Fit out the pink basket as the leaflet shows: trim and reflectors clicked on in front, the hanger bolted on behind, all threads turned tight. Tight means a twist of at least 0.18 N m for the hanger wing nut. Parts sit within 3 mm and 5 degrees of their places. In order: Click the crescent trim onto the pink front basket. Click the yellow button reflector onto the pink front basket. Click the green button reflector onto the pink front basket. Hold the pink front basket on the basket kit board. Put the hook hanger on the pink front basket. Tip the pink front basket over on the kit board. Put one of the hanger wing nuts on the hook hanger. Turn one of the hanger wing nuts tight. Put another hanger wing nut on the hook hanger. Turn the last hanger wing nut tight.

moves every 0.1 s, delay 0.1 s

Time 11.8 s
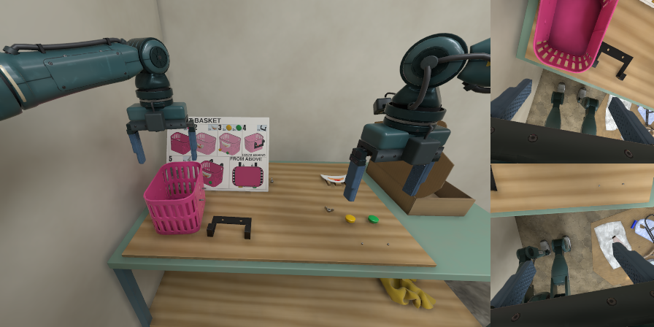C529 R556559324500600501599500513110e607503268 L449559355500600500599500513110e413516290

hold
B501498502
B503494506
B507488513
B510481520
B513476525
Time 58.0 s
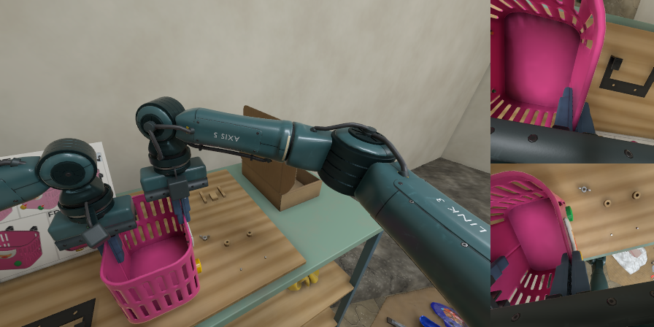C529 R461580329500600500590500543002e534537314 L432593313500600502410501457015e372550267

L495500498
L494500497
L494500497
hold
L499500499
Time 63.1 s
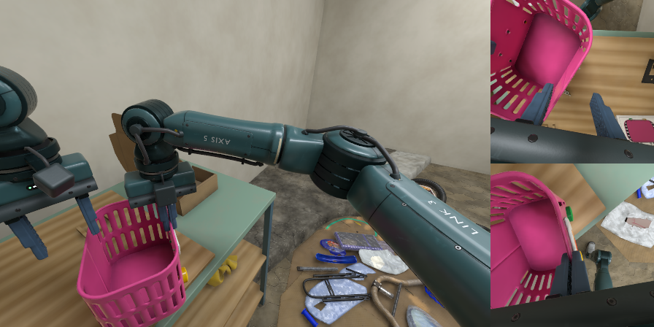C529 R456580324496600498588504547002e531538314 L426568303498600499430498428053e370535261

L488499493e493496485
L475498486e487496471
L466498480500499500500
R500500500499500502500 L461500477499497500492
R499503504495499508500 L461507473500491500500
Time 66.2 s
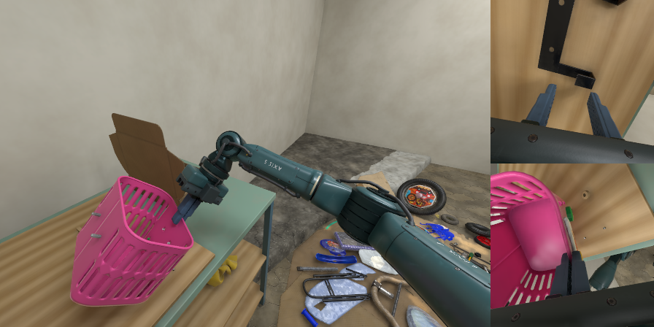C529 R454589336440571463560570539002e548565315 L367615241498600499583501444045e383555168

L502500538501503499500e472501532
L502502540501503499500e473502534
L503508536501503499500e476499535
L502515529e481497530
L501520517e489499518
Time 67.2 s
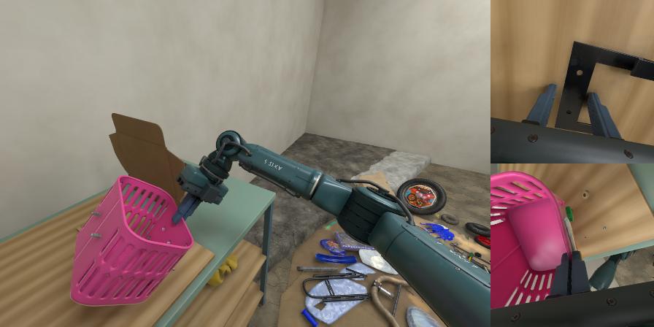C529 R454589336440571463560570539002e548565315 L368625261500600500580500440045e368554188

L500504500500500500460
L500504500500500499460
L500503500500500499460
L501503499499500499463
hold
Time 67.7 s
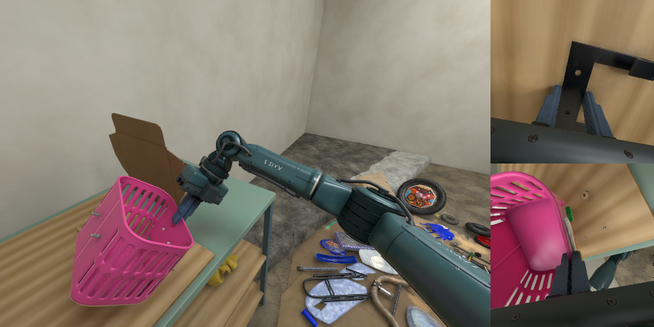C529 R454589335440571463560570539002e548565315 L368625261500600501580501440031e369554187

hold
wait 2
L501491499
L503479500499500499500
L506467506501496498500e501504499
L513462512503491495500e500507502
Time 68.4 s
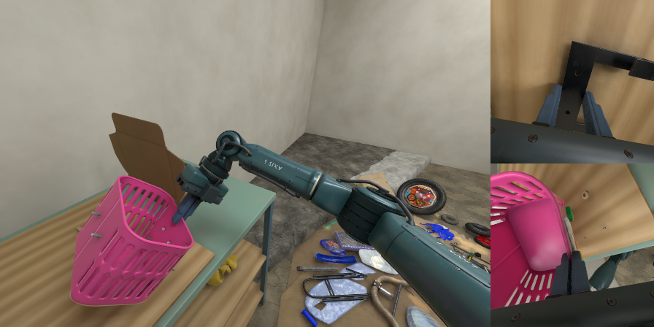C529 R454588336440571463560570539002e548564315 L370616263502600501582499443031e369554187

L523463523505483490500
L532466533506476486500
L537468538505471483500
L538467539505470481500
L538467539503471479500
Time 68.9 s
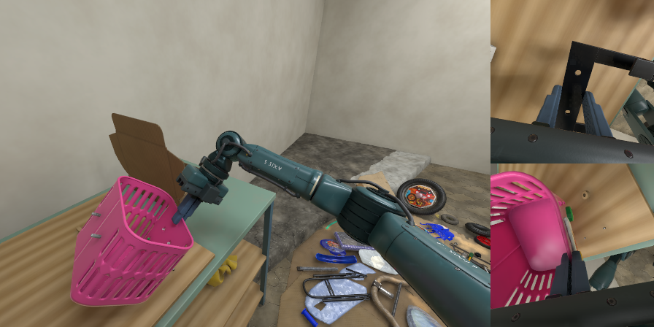C529 R454589335440571463560570539002e548565315 L385600278523596515596480480031e365555195

L538467539502472478500
L538467540500473478500
L538467539499473477500
L536468536498475477500
L532470533497479478500
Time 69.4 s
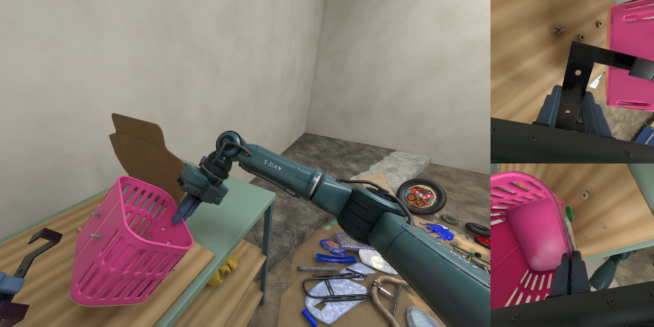C529 R454589335440571463560570539002e548565315 L407581299550580532576441527031e361550208

L525476527497484482500
L518483520497488486500
L510491510499493493500
hold
L500499500500500500500
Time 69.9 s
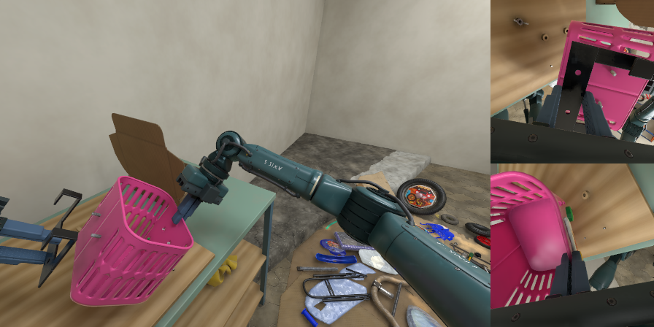C529 R454589335440571463560570539002e548565315 L413575306557573538561431540031e360548214

hold
hold
L508494506501500499500
L517488512502500499500
L522485515502500499500
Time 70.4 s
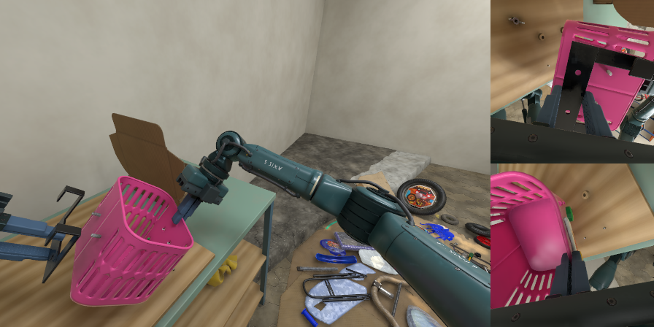C529 R454589335440571463560570539002e548565315 L417573309558572538560430539031e360547218

L522486515
L517490512501501499500
L511496508
L507501505501500499500
L506504503
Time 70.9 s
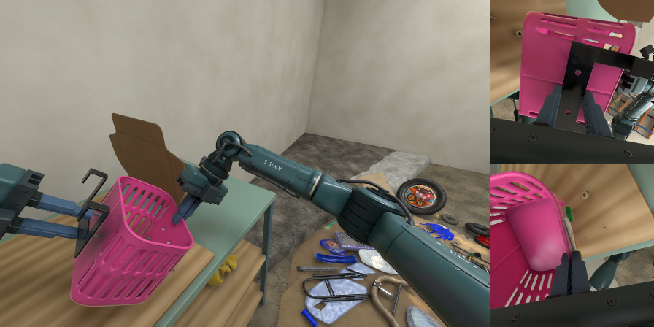C529 R454589335440571463560570539002e548565315 L425569315560570539560429537031e360544226

L505507503
L505507504
L506508504
L507508504e502495506
L505506503
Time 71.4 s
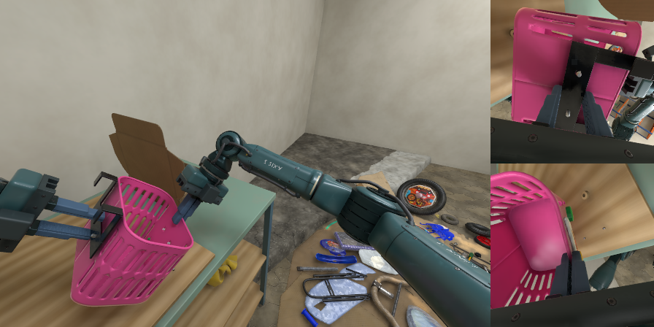C529 R454589336441571463560570539002e548565315 L428573316560570539559429537031e360543229

hold
hold
hold
L500500500500500501513
hold
L500500499
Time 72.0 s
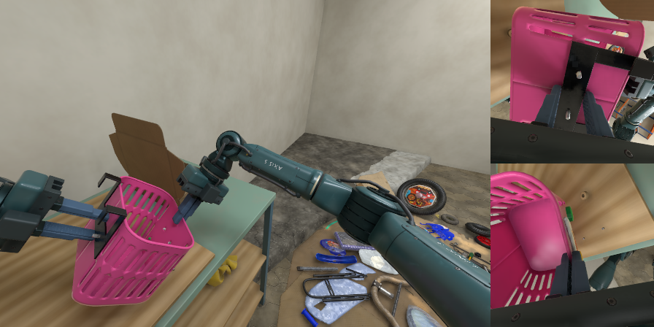C529 R454589336440571463560570538002e549565315 L428573317559570539560429537043e360543229

hold
hold
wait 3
R508499505 L493490495
R518500511 L485482490500501501482
R528501518499500500500 L477485488502506507500
